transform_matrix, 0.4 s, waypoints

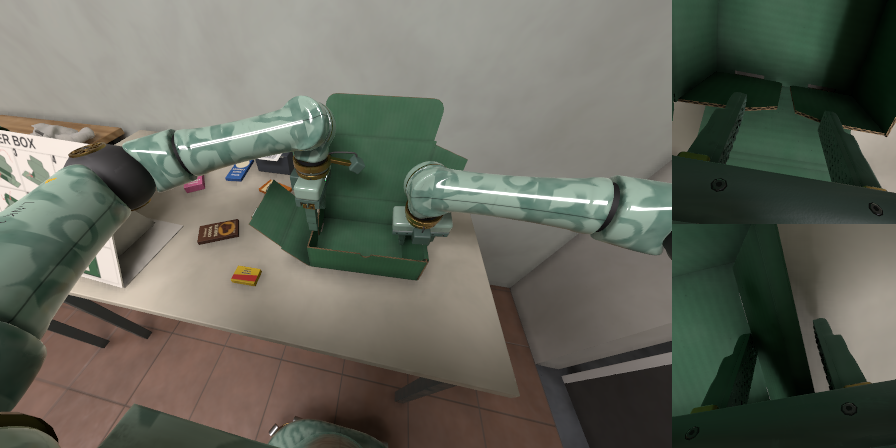R 569 -100 32, 26 -12 -96, 4 -99 13, 48. L 547 136 94, 0 -1 -100, -100 -2 0, 61. Base. Head 12 48. Camera 197 18 467, 65 14 -74, 21 -98 0
right matrix: 0.964 0.040 0.263 0.569 0.073 -0.990 -0.117 -0.100 0.255 0.132 -0.958 0.032; gripper: 0.048
left matrix: 0.018 -1.000 0.005 0.547 -1.000 -0.018 -0.009 0.136 0.009 -0.005 -1.000 0.094; gripper: 0.061
base: 0.000 0.000 0.000
head: 0.209 0.838

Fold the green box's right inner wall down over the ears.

right matrix: 0.966 0.042 0.255 0.570 0.075 -0.990 -0.122 -0.104 0.247 0.137 -0.959 0.028; gripper: 0.025
left matrix: 0.018 -1.000 0.000 0.547 -1.000 -0.018 -0.007 0.135 0.007 0.000 -1.000 0.089
base: 0.000 0.000 -0.001
